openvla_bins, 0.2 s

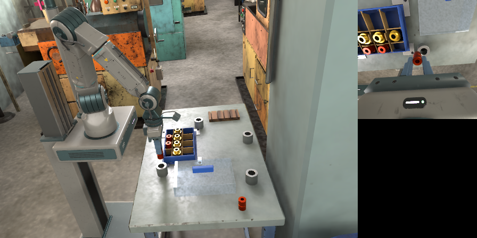R -78 117 1145, 11 85 52, -2 52 -85, 24. Base. Camera 796, -11 -85 -52

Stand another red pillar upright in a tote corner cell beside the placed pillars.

137 113 152 128 128 128 42 128 128 128
